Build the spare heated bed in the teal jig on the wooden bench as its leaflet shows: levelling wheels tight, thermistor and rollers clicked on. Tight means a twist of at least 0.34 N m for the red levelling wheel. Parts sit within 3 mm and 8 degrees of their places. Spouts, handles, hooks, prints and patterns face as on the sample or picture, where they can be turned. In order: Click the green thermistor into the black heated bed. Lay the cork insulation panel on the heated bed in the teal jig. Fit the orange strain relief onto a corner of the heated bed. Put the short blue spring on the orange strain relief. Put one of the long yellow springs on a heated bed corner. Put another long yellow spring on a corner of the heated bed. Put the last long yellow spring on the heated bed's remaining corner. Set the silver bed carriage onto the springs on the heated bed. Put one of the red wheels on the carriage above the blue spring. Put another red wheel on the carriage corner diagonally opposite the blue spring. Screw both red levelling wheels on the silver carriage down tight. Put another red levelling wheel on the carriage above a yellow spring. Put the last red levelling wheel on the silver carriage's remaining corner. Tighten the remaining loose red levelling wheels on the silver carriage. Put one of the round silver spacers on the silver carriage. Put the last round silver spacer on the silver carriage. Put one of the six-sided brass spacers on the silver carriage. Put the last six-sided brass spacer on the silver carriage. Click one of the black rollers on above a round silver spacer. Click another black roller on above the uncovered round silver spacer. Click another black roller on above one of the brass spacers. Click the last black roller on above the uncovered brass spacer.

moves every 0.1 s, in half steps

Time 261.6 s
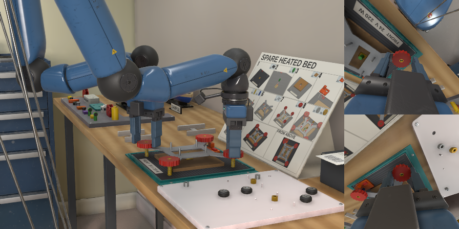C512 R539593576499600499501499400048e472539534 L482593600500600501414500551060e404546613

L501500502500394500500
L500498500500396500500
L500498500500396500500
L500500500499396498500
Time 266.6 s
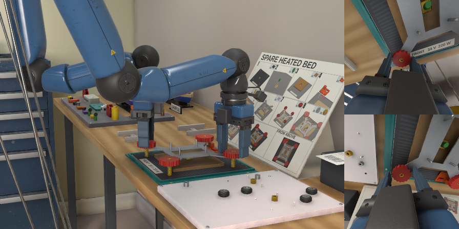C512 R539593576500600500432500573061e471539534 L482593600500600500483500401049e404546613

R501500502
hold
R500500500500476500500
R500500500500434500500
R500498500500406500500
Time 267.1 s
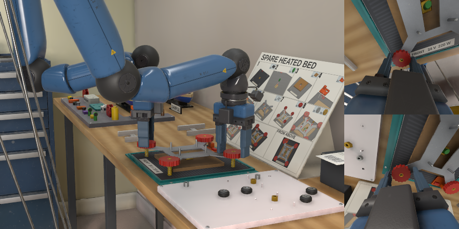C512 R539593576500600500417500555061e471539534 L482593600500600500483500401049e404546613

R500498500500398500500
R499500498500398500500
R499500498500398500500
R500500500500396500500
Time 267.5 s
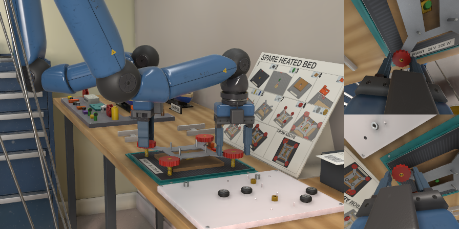C512 R539593576500600500402500480061e471539534 L482593600500600500483500401049e404546613

R500500500500396500500
R500500500500396500500
R500500500500396500500
R500498500500398500500
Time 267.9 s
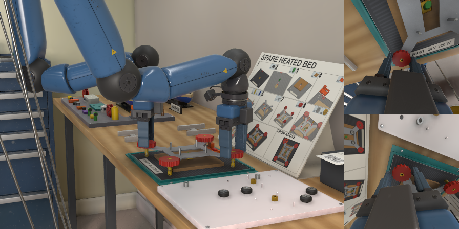C512 R540593576500600500446500416061e472539534 L482593600500600500483500401049e404546613

R500498500500398500500
R500500500500396500500
R500500500500396500500
R500500500500396500500
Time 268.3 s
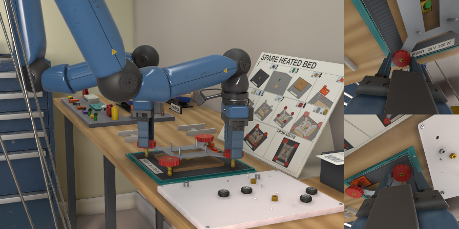C512 R540593576500600500522500402061e472539534 L482593600500600500483500401049e404546613

R500498500500396500500
R500498500500398500500
R500500500500398500500
R498500501500396500500
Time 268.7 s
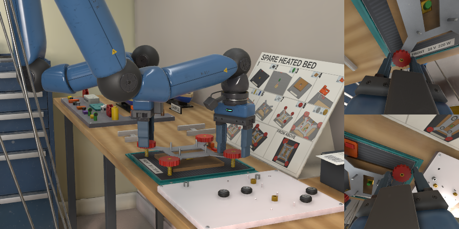C512 R540593576500600500585500447061e472539534 L482593600500600500483500401049e404546613

R500500500499396498500
R500500500500396500500
R500500500500398500500
R500498500500398500500
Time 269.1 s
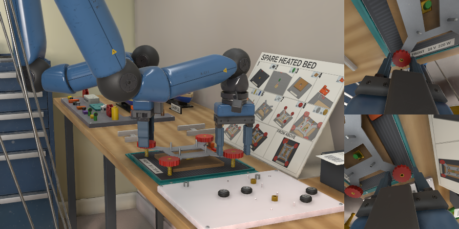C512 R540593576500600500597500524061e472539534 L482593600500600500483500401049e404546613

R500500500500396500500
R500500500500420500500
R499500498500462500500
hold
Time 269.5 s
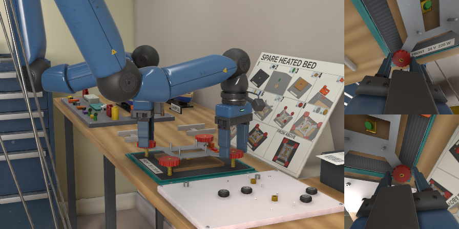C512 R540593576500600500569500572061e472539534 L482593600500600500483500401049e404546613

hold
R500498500500502500460
R500498500500500500460
R500500500500500500460
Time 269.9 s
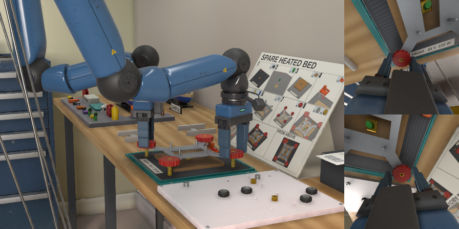C512 R540593576500600500569500572059e472539534 L482593600500600500483500401049e404546613

R498500501500500500460
R498500501500500500490
R498500501500500500490
R498500501500500500490
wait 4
R500500500500516500500 L500500500500514500500
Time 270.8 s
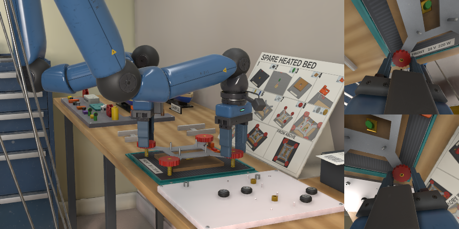C512 R540593576500600500569500572050e472539534 L482593600500600500483500401049e404546613

R500500500500528500500 L500500500500526500500
R500500500500522500500 L500500500500520500500
hold
hold
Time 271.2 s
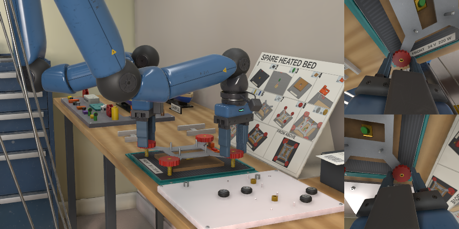C512 R540593576500600500577500563050e472539534 L482593600500600500473500404049e404546613

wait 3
R500502500
hold
hold
R499502498500508500500
R499502498500514500500
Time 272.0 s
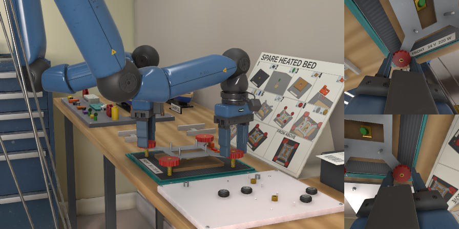C512 R540593576500600500579500561049e472539534 L482593600500600500473500404049e404546613

hold
R500502500500504500500
hold
hold
R500502500500508500500
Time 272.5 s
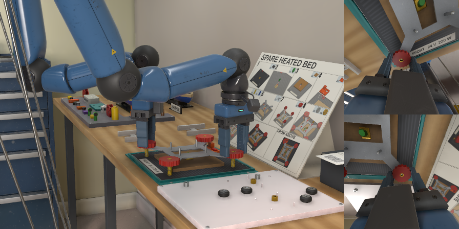C512 R540593576500600500581500559049e472539534 L482593600500600500473500404049e404546613

R500502500500514500500
R498502501500510500500
hold
hold
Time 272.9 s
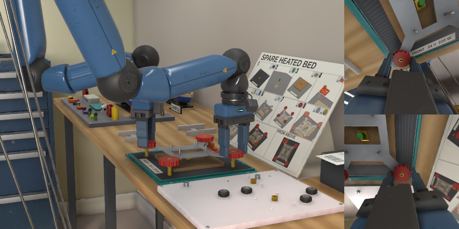C512 R540593576500600500584500554049e472539534 L482593600500600500473500404049e404546613

R498502501500508500500
R498502501500514500500
R500502500500512500500
hold
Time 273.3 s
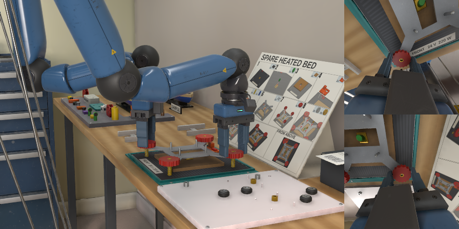C512 R540593576500600500587500550049e472539534 L482593600500600500472500404049e404546613

hold
R499502498500506500515 L500500500500504500515
hold
hold
hold
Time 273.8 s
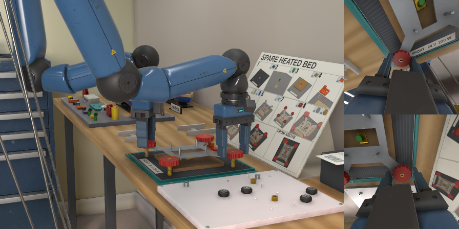C512 R539593576500600500587500549064e471539534 L482593600500600500472500404055e404546613

hold
hold
R501492502 L500492500
R500482500 L498482501
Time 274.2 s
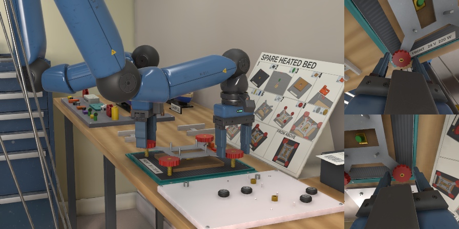C512 R540593576500600500588500548063e471539534 L482592600500600500471500404064e404546613

R496474495 L500472504500498500500
R491468488 L500466517500494500500
R479472474500500500461 L499472539500486500500
R464486454500498500500 L500486562500476500500
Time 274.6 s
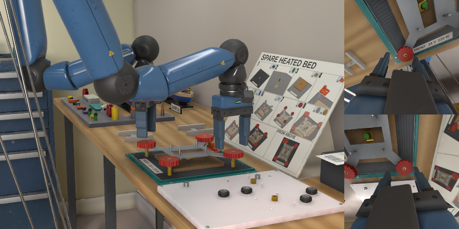C512 R537587573501600500588500548063e469540532 L482586605500600500476500403064e405546614

R451498437 L500494581500468500500
R445500427 L500496592501464502500
R440500420500498500500 L499496594503464501500
R440502418 L499498594502464499500
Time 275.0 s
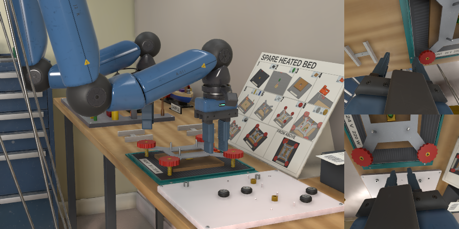C512 R525586557501600500587499549024e455545522 L482585624500600500502500400064e406546615

R442502424 L501498594502464499500
R444502429499498503500 L502498591502464499500
R451502437 L501498583500468500500
R462500450 L500498568501476502500
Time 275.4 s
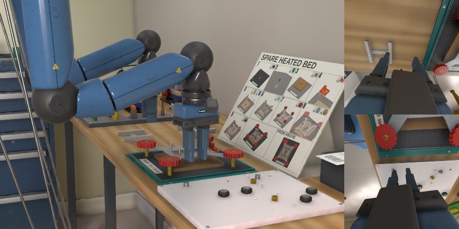C512 R513587541500600500587500550024e440546515 L482585644500600499528499404064e410546618

R473500463 L501498549503482501500
R483502477 L502500529502488499500
R491500488 L501498515502494499500
L500498506
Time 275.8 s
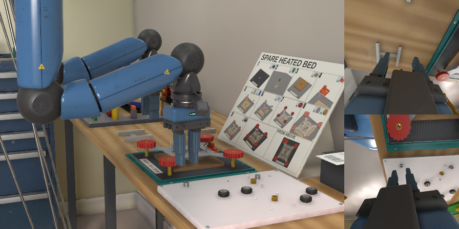C512 R509587535500600500587500550024e434546513 L482584652500600500538500407064e412545620

R499500498
L500500500
hold
R500504500
R500510500
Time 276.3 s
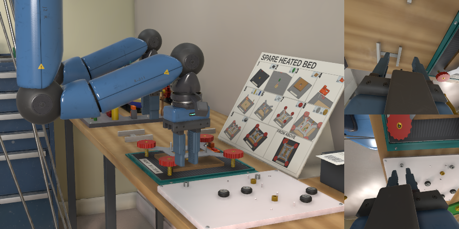C512 R509587535500600500587500550024e434546513 L482584652500600500538500407064e412545620

R500522500
R500538500499498498500
R500544500
R500538500500500500500
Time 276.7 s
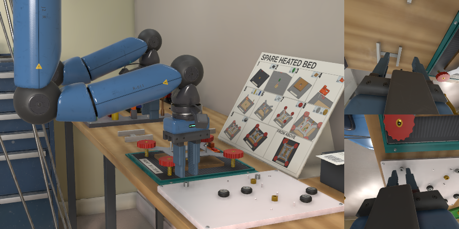C512 R509594535501600500586500551024e433546512 L482584652500600500538501407064e412545620

R500528500
R500520500
R498512501
hold
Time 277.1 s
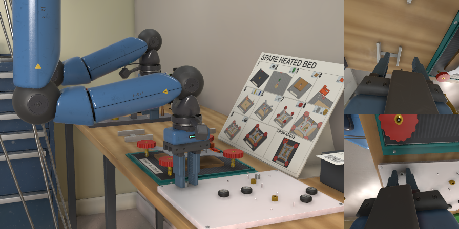C512 R509599535500600500586500550024e432546512 L482584652500600500538501407064e412545620

hold
R500498500500500500476
hold
hold
hold
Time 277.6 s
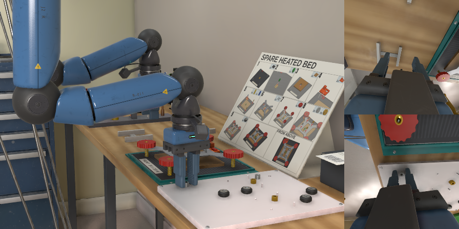C512 R509599535500600500586500550015e432546512 L482584652500600500538501407064e412545620

hold
hold
hold
hold
R500488500
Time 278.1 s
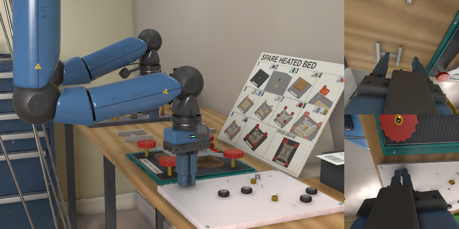C512 R509599535500600500586500550011e432546512 L482584652500600500538501407064e412545620

R500472500
R501452502
R501438508500504500500
R503446526500514500500
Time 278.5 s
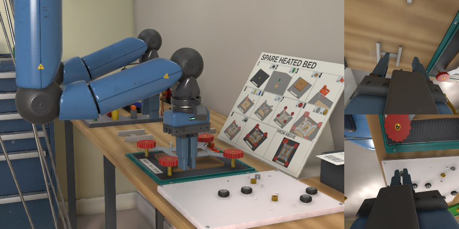C512 R509588537501600500588499548011e434546513 L482584652500600500538501407064e412545620

R505464547500524500500
R509482563501530502500
R509496571501534502500
R510500573500536500500
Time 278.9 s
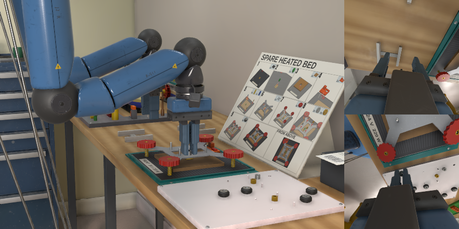C512 R511585551500600499597500526011e441546515 L482584652500600500538501407064e412545620

R510500573502538499500
R508500574502538499500
R509500576502538499500
R511498575502536499500
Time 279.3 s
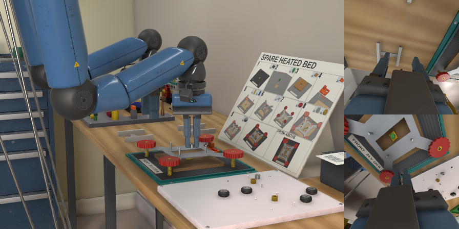C512 R513585568501600499600499497011e449546521 L482584652500600500538501407064e412545620

R510498573503536501500
R508500574501538502500
R508500574500538500500
R510498573502536499500
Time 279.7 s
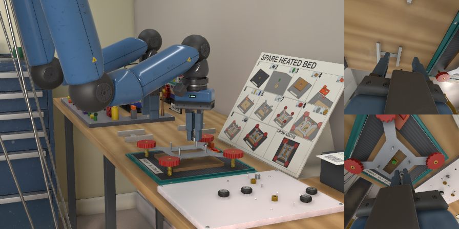C512 R515585584500600499595500469011e457544530 L482584652500600500538501407064e412545620

R509498571502536499500
R509498563502532499500
R507500553502526499500
R505500537500518500500
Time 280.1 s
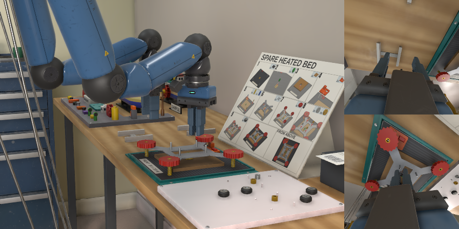C512 R517585597500600500585500448011e463540539 L482584652500600500538501407064e412545620

R504498522500512500500
R500498511
hold
hold
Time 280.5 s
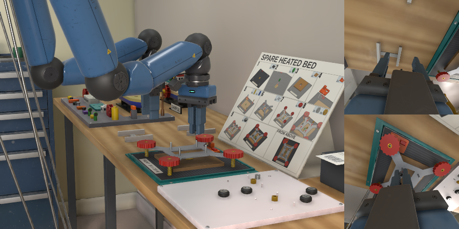C512 R517585600500600500583500445011e464539541 L482584652500600500538501407064e412545620

hold
R500508496
R497516493
R498516494
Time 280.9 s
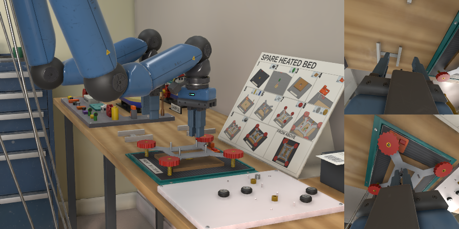C512 R517587599500600500584500445011e464540540 L482584652500600500538500407064e412545620

R499514496
R499520498
R500526500
R500526500
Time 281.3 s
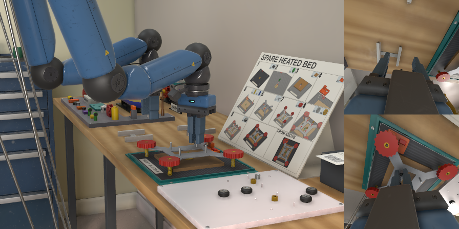C512 R517592598500600500584500445011e463540540 L482584652500600500538500407064e412545620

R500516500
R500508500
hold
hold
R499500498500500500514
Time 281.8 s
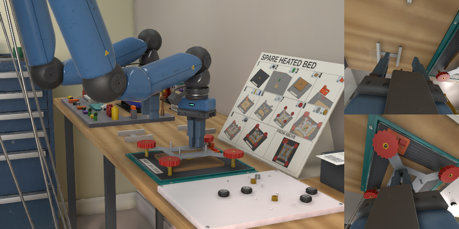C512 R517593598500600500584500445011e463540540 L482584652500600500538501407064e412545620

hold
hold
hold
hold
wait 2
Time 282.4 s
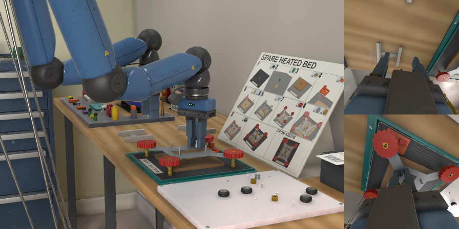C512 R517594598500600500584500445025e463540539 L482584652500600500538500407064e412545620

hold
R500496500
R501488502
R500478500
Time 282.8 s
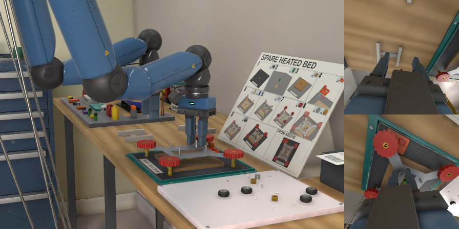C512 R517592598500600500584500445025e463540539 L482584652500600500538501407064e412545620

R504468494500502500500
R511464483501506502500
R525476463501514502500
R539492445500520500500
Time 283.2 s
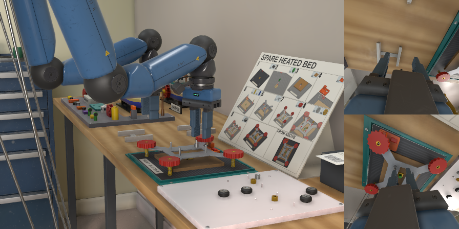C512 R521586592500600500579501439025e464540538 L482584652500600500538500407064e412545620

R548500429500524500500
R554500420500526500500
R557500417500528500500
R557500419497530499500
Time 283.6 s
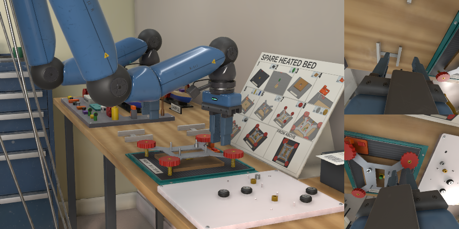C512 R533586575499600501565501424025e466541532 L482584652500600500538500407064e412545620

R557502419497530499500
R555502420500528500500
R550500424500526500500
R547498431499524498500
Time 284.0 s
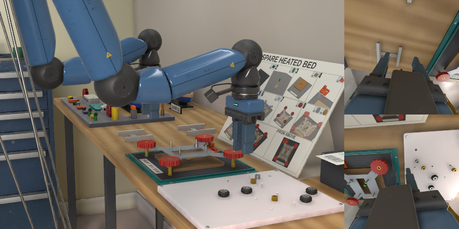C512 R545586557500600501547501412025e471540528 L482584652500600500538500407064e412545620

R539500445499518498500
R529500457498514501500
R519498471498510501500
R511500483500506500500
